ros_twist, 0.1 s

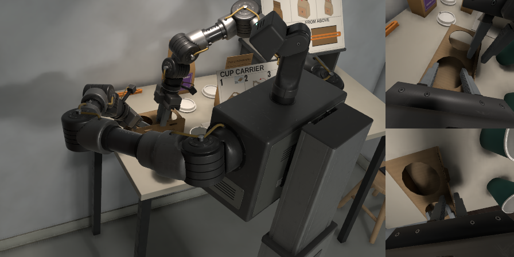R 531 -71 81, -1 22 -98, -96 28 7, 22. L 589 -32 57, -4 -75 -67, -100 8 -4, 53. Base. Camera -492 1005 1191, 50 -62 -60, -71 -70 12

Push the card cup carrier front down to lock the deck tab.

right_twist: {linear: {x: 0.000, y: 0.001, z: 0.087}, angular: {x: 0.00, y: 0.00, z: 0.00}}
right_gripper: {position: 0.022}
left_twist: {linear: {x: 0.000, y: 0.000, z: 0.000}, angular: {x: 0.00, y: 0.00, z: 0.00}}
left_gripper: {position: 0.058}
cmd_vel: {linear: {x: 0.000, y: 0.000}, angular: {z: 0.00}}
